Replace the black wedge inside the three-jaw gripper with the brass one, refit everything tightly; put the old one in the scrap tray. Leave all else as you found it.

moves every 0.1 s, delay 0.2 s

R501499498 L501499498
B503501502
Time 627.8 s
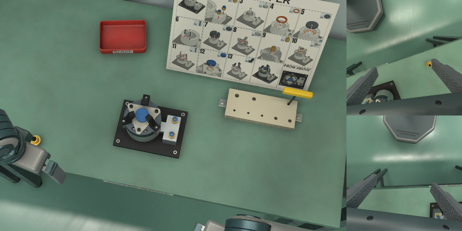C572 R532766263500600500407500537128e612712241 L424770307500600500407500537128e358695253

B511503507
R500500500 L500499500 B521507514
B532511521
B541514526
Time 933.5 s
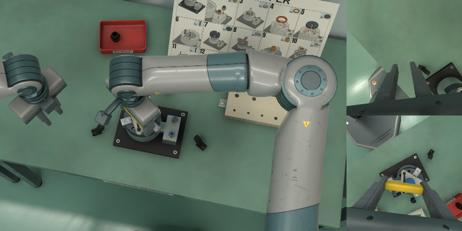C572 R480784342500600500441500581079e564711335 L425796347500600500565500576029e348721313

R500501499500574500500
R500501499500574500500
R501501499501574500500e498482495
R501501499501574500500
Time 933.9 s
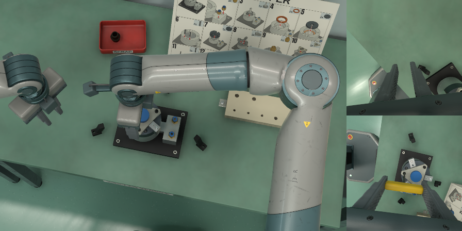C572 R480784342500600500512500599079e564707333 L425796347500600500565500576029e348721313

R501501499501574500500
R501501499500575500500
R501501500500575500500
R501501500500575500500e492479493
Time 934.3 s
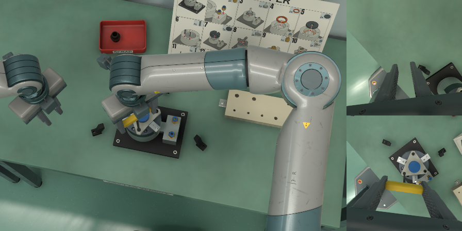C572 R480784342500600500588500547079e563700332 L425796347500600500565500576029e348721313

R501501499501576500500
R501501499501577499500
R501500499501572499500
R501497500500545500500
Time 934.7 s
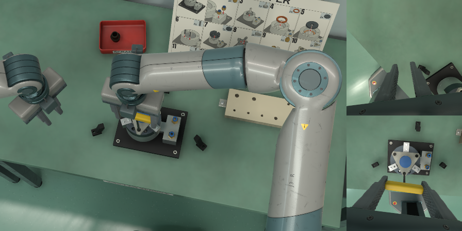C572 R480784342500600499597500474079e561694329 L425796347500600500565500576029e348721313

R501493500500511500500
R501492499501473500500
R501494499501447500500
R501498498501432500500
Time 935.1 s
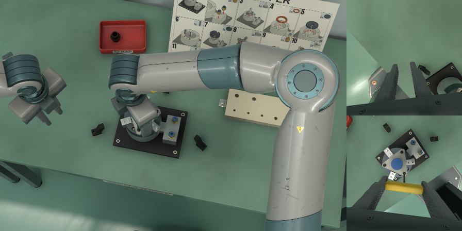C572 R480784342500600499557500418079e559688327 L425797347500600500565500576029e348721313

R501499499500427500500
R501499499500426500500e505523509
R500499499500425500500
R500499498501425500500
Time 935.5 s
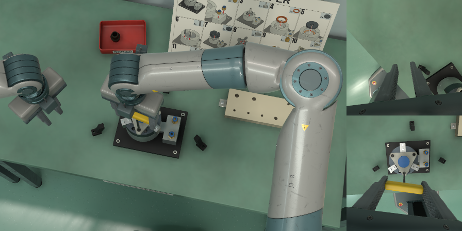C572 R480783342500600500592500462079e562694329 L425796347500600500565500576029e348721313

R501499498500425500500
R501499498500426500500
R501499499500426500500e502518505
R501500499500426500500
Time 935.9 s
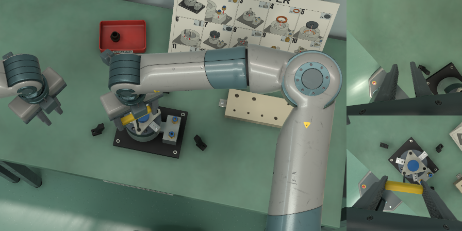C572 R480783342500600500583500556079e563701332 L425796347500600500565500576029e348720313

R501499499500425500500
R501499498500425500500
R501499499500425500500
R502499499500425500500
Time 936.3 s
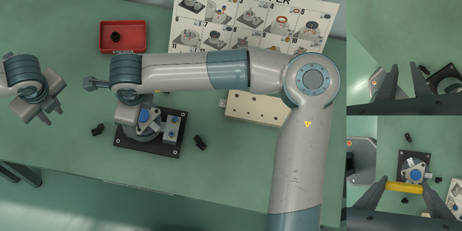C572 R480783342500600500511500599079e564707333 L425797347500600500565500576029e348721313

R501499499500425500500e500514503
R501499499500425500500
R501499499501426500500
R501499499501427500500
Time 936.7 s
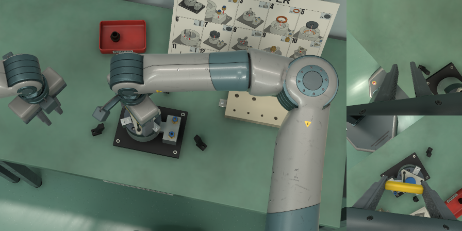C572 R480783342500600500439500579079e565713335 L425796347500600500565500576029e348721313

R501499499501428500500
R501499499500428499500e499510502
R501499499500429499500
R501500498500429499500
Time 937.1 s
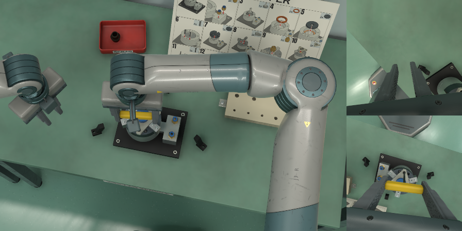C572 R480782342500600500400500495079e565717335 L425796347500600500565500576029e348721313

R501500499501430500500
R500502499501445500500
R501506499500467500500
R501507499500487500500
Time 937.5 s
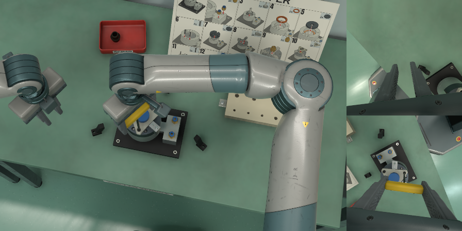C572 R480783342500600500429500430079e565720336 L425796347500600500565500576029e348721313

hold
hold
R501501499501524500500
R501501499501548500500e501492499
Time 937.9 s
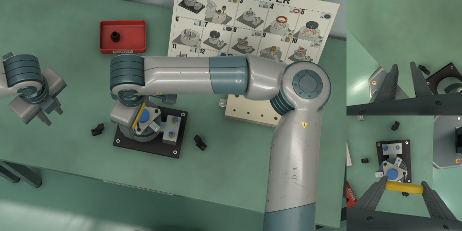C572 R480784342500600500461500408079e565723336 L425796347500600500565500576029e348721313

R501501499501567500500
R501501499500573500500
R501501499500574500500
R501501499500574500500
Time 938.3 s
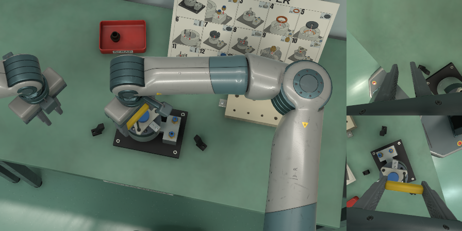C572 R480784342500600500427500431079e565721336 L425796347500600500565500576029e348721313

R501501499500574500500
R501501499500575500500
R501501499501575500500e500488498
R501501499501575500500
